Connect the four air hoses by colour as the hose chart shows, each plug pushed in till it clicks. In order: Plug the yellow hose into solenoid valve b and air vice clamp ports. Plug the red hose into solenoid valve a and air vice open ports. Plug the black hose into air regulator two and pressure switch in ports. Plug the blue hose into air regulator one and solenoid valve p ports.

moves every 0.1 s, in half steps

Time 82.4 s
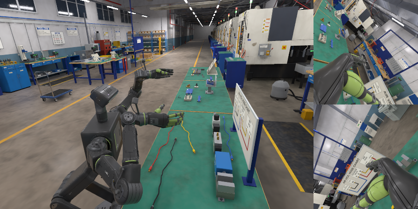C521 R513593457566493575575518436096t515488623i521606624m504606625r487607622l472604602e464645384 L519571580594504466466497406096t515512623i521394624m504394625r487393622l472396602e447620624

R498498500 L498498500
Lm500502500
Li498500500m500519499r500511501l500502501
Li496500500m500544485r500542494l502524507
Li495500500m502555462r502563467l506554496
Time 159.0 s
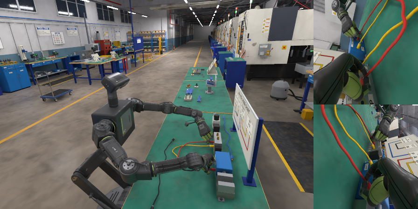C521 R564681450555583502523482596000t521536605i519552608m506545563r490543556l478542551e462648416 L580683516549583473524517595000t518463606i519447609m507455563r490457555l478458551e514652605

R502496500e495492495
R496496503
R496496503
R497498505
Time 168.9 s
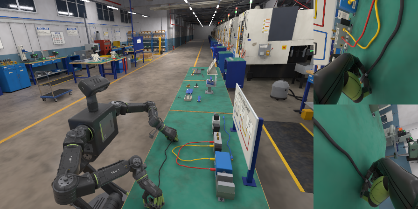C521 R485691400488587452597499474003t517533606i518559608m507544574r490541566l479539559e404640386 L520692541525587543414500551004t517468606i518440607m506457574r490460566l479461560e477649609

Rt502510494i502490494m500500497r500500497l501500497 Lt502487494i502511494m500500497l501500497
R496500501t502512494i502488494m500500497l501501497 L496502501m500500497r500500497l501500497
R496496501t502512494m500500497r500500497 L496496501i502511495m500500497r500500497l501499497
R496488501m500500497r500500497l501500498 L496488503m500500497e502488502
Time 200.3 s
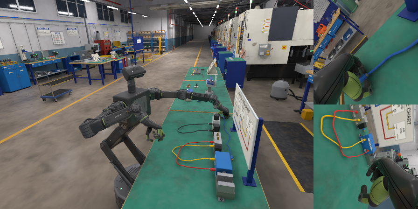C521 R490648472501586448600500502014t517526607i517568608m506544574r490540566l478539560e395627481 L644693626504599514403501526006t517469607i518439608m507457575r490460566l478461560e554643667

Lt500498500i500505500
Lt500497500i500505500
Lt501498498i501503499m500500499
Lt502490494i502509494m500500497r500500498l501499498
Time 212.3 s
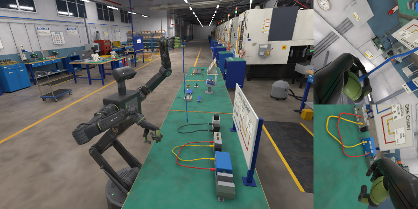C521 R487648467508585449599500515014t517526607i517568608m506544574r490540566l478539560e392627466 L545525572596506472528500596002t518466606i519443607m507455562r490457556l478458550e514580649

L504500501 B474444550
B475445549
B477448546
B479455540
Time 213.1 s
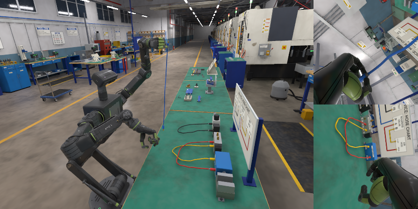C521 R485648458518586452594500535014t517526607i517568608m506544574r490540566l478539560e393627436 L520525573600506493507500600002t518466606i519443607m507455562r490457556l478458550e471581642

hold
hold
hold
hold
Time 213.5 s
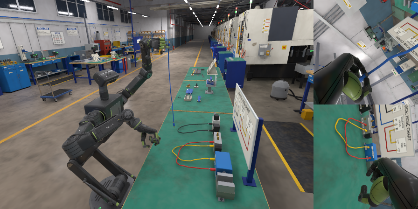C521 R486648459518586451594500535014t517526607i517568608m506544574r490540566l478539560e393627436 L521525574599507492508500600002t518466606i519443607m507455562r490457556l478458550e471581642

hold
hold
hold
hold
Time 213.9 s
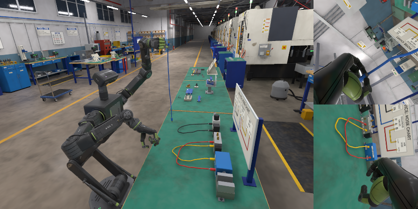C521 R485648459518586452594500535014t517526607i517568608m506544574r490540566l478539560e392627436 L521525573600507493508500600002t518466606i519443607m507455562r490457556l478458550e471581642

hold
hold
hold
hold
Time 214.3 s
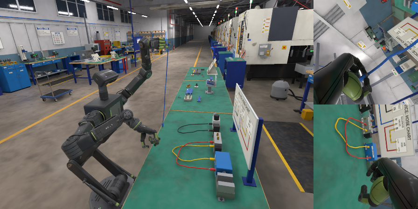C521 R485648459518586452594500535014t517526607i517568608m506544574r490540566l478539560e392627436 L521525573599507493508500600002t518466606i519443607m507455562r490457556l478458550e471581642

L496498501
L496498499
L495498493
L494498487
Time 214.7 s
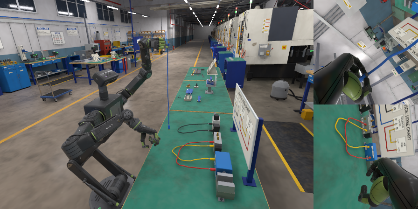C521 R485648459518586452594500535014t517526607i517568608m506544574r490540566l478539560e393627436 L520525572599507493508500600002t518466606i519443607m507455562r490457556l478458550e471580641

L493498483500502500500
L490500479
L489500472
L488500466500502500500
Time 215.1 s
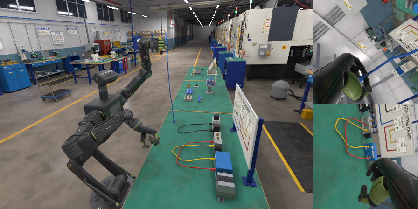C521 R485648459518586452594500535014t517526607i517568608m506544574r490540566l478539560e393627436 L519526566599507491509500600002t518466606i519443607m507455562r490457556l478458550e471579638

L487500462
L486500458
L483500452500502500500
L482500448498504500500
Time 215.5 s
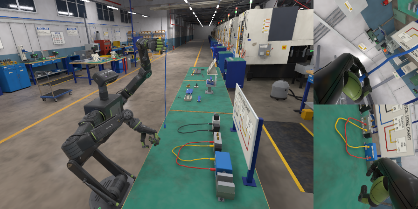C521 R485648459518586452594500535014t517526607i517568608m506544574r490540566l478539560e393627436 L516526555599507490510499599002t518466606i519443607m507455562r490457556l478458550e471577631

L481500442
L480502439500504498500
L480502437e490488459
L482502436500502500500e486486458
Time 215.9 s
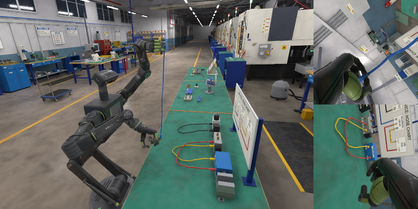C521 R485648459518586452594500535014t517526607i517568608m506544574r490540566l478539560e393627436 L512527540599507488512500599002t518466606i519443607m507455562r490457556l478458550e469575622

L481500441500504500500
L482502446
L485502452498502500500
L486500456
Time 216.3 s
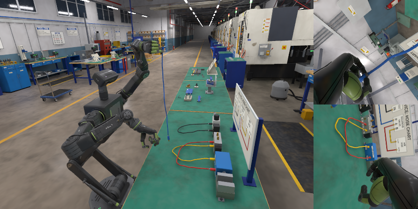C521 R485648459518586452594500535014t517526607i517568608m506544574r490540566l478539560e393627436 L509528527599507486514500599002t518466606i519443607m507455562r490457556l478458550e467573613

L487500462500502500500
L488500468500504498500t502481489i504519487
L489498474
L492500477
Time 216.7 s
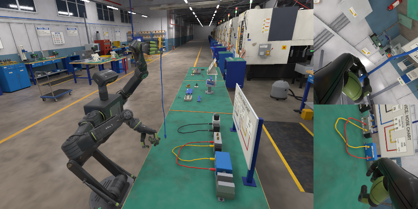C521 R485648459518586452594500535014t517526607i517568608m506544574r490540566l478539560e393627436 L507528520599507484516500599002t518466606i519443607m507455562r490457556l478458550e465573607

L492500481
L493498485500502500500
L495498493
L495498497
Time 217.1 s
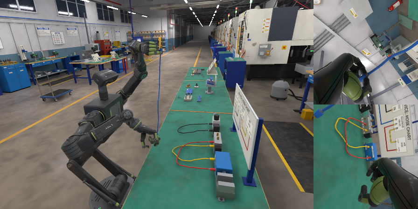C521 R485648459518586452594500535014t517526607i517568608m506544574r490540566l478539560e393627436 L506529516598507483517500599002t518466606i519443607m507455562r490457556l478458550e464573603

hold
hold
hold
hold
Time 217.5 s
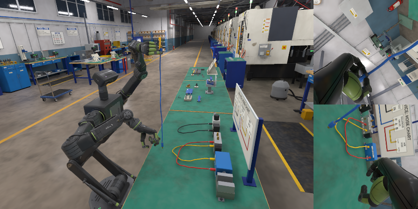C521 R485648459518586452594500535014t517526607i517568608m506544574r490540566l478539560e393627436 L506529516598507483517500599002t518466606i519443607m507455562r490457556l478458550e464573603

L497502505
L497510505
L499520504
L499526504
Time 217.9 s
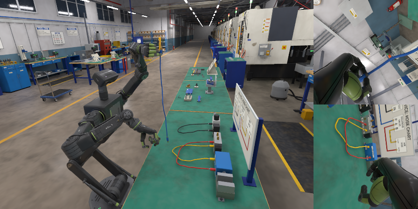C521 R485648459518586452594500535014t517526607i517568608m506544574r490540566l478539560e393627436 L506532516598506483517500599002t518466606i519443607m507455562r490457556l478458550e465574604

L502534512500498502500
L506538519499498504500e520512529
L508536531497496505500
L512532544497494507500
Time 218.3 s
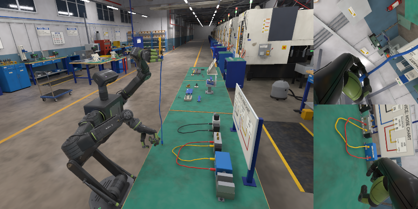C521 R485648459518586452594500535014t517526607i517568608m506544574r490540566l478539560e393627436 L508540521599509486514502599002t518466606i519443607m507455562r490457556l478458550e470577611

L518526556496494509500
L522522563496492509500
L525522569496492509500
L525522571494490511500
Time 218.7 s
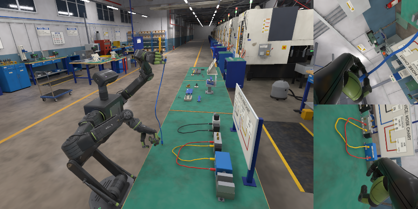C521 R485648459518586452594500535014t517526607i517568608m506544574r490540566l478539560e393627436 L513547534598515491508506599002t518466606i519443607m507455562r490457556l478458550e475581622

L526526573492488514500t503483491i504517488
L526530573492488514500t503482490i504518488e510520553
L529536578491486516500t502484491i503516489r499499500e507522558
L529538582489484518500t502482490i504518488
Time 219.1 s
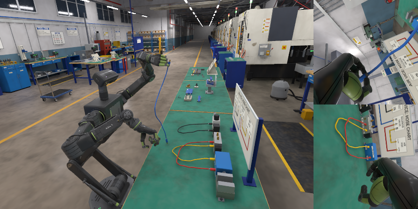C521 R485648459518586452594500535014t517526607i517568608m506544574r490540566l478539560e393627436 L520555551597526499497513599002t518466606i519443607m507455562r490457556l478458550e477586634

L529542582490482520500t502481489i504518487
L529544582488482523500
L530546584488482523500
L530546586490482520500t503483491i504517489
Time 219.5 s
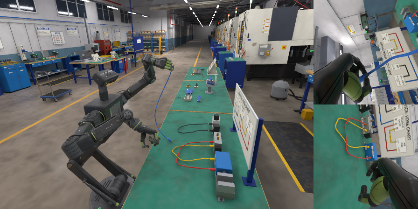C521 R485648459518586452594500535014t517526607i517568608m506544574r490540566l478539560e392627436 L527566569591542509481520596002t518466606i519443607m507455562r490457556l478458550e479593646

L532544586490482520500t503482490i504518488
L532544584488480523500t502484491i504516489e491528550
L529548582488480523500t502485492i504515490e489528549
L529550578488482521500t501489495i502512493m500499499r500500499e490534547
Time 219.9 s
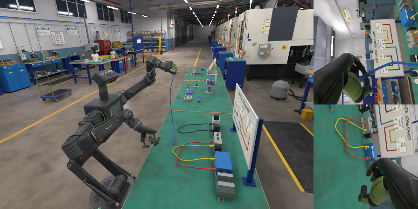C521 R485648459518586452594500535014t517526607i517568608m506544574r490540566l478539560e392627436 L533577588581557517464524590002t518466606i519443607m507455562r490457556l478458550e477600657

L528556574488482521500t501492497i502509495e490534543
L525562571488480523500
L525568567488480523500m500500501
L524572563488480523500
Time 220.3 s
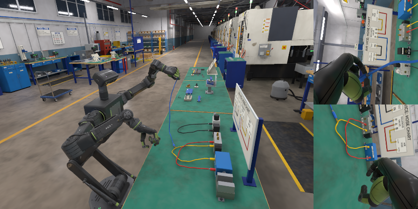C521 R485648459518586452594500535014t517526607i517568608m506544574r490540566l478539560e392627436 L539592603567571522447525581003t518467607i519443607m507454562r490457555l478458550e475609667

L522574561488480523500
L521574559488482523500
L521576559488482523500
L522576561488480523500
